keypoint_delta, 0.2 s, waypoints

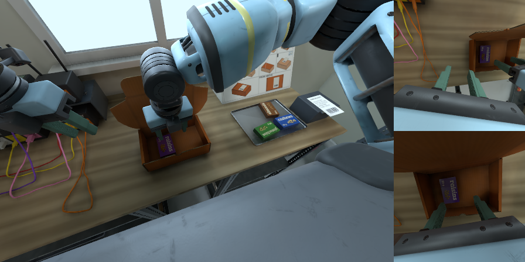R -77 333 248, -8 99 15, 91 1 42, 66. L -270 244 185, 12 97 19, 99 -14 7, 40. Base. Head -18 53. Camera 447, 0 80 60, 100 0 0

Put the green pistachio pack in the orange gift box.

R623500523505500476483500512 L502500501497500501497499500 B500500500 E505499
